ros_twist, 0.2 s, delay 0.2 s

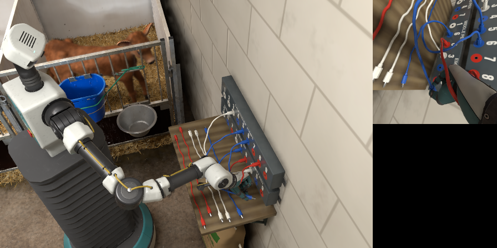R 433 -686 120, 18 -61 -77, 80 55 -25, 1, tips 15 36 124, 17 59 125, 7 45 63, -10 43 55, -22 42 50. Base. Camera -160 -1123 1350, 40 54 -74, 76 -64 -5

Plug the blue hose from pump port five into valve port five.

twist: {linear: {x: 0.065, y: 0.073, z: -0.046}, angular: {x: 0.00, y: -0.10, z: 0.60}}
gripper: {position: 0.000}
thumb: {thumb_x: 0.000, thumb_y: -0.007, thumb_z: 0.004}
index: {index_x: -0.001, index_y: 0.006, index_z: 0.005}
middle: {middle_x: 0.000, middle_y: 0.000, middle_z: 0.000}
ring: {ring_x: 0.000, ring_y: 0.000, ring_z: 0.000}
little: {little_x: 0.000, little_y: 0.000, little_z: 0.000}
cmd_vel: {linear: {x: 0.000, y: 0.000}, angular: {z: 0.00}}
